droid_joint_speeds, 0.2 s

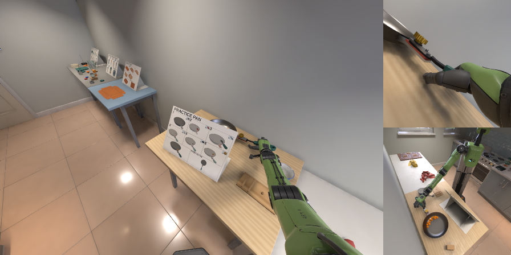R joints 33 29 32 -4 21, 658 -528 1, 42 -27 -86, 80 -34 50, 13, tips 80 46 100, 22 63 108, 4 84 117, -11 73 112. Torso joints 788. Base. Head -6 41. Camera 133 -8 691, 75 -7 -66, -10 -100 0

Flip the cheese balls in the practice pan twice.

[0.00, 0.01, 0.17, -0.26, -0.25, 0.44, 0.071, -0.164, -0.040, -0.002, 0.012, 0.012, 0.000, 0.015, 0.011, -0.003, 0.029, 0.014, -0.022, 0.000, 0.000, 0.00, 0.00, 0.00]
